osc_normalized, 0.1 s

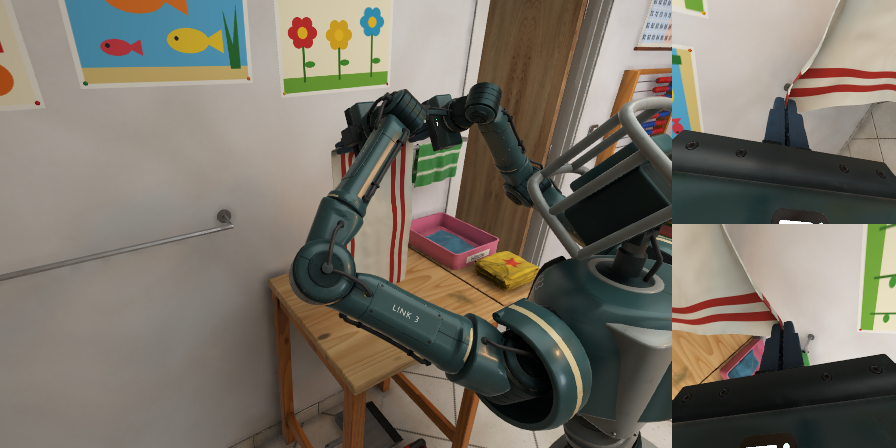R 518 24 563, 88 -1 -48, 48 1 88, 2. L 512 233 561, 88 0 -47, -47 -1 -88, 2. Base. Camera -165 665 762, 77 -47 -43, -52 -85 1

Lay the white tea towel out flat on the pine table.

[0.087, -0.038, -0.026, 0.000, -0.028, 0.000, 1.00, 0.081, -0.038, -0.032, 0.000, -0.028, 0.000, 1.00, 0.000, 0.000, 0.000]
